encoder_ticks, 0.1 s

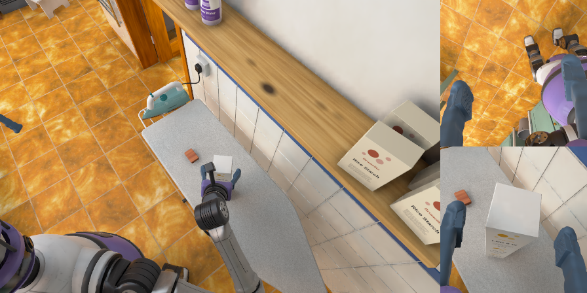R joints 133 105 -98 136 -100 76 31, 398 -429 1242, 79 2 -61, 3 -100 0, 100. L joints -23 142 53 91 138 -103 41, 409 260 1366, 0 0 -100, 0 -100 0, 100. Torso joints 311. Camera 97 -489 2010, 45 9 -89, 14 -99 -2
3564,3238,933,3597,916,2915,2405,100,1786,3661,2656,3078,3618,881,2511,100,311

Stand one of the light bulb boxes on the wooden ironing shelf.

3522,3240,888,3587,869,2842,2397,100,1786,3661,2656,3078,3617,881,2511,100,311
